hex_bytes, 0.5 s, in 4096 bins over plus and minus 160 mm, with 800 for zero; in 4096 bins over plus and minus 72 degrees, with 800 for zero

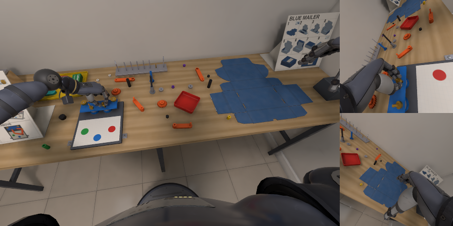R 429 267 320, 0 100 0, -14 0 99, 96, tips 15 -12 123, 21 106 124, 4 106 125, -13 107 122, -28 104 102. L -320 519 408, 0 100 0, -79 0 -62, 9, tips 15 -33 125, 24 -55 126, 6 -57 126, -10 -43 56, -22 -42 51. Base. Camera 1396, 0 83 56, 100 0 0

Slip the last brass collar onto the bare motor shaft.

8008008008008008000008008008008008008008008008008008008008008008007FD7FF8AD800800800FFF80080080080080F7F5800800800800800800800800800800800800
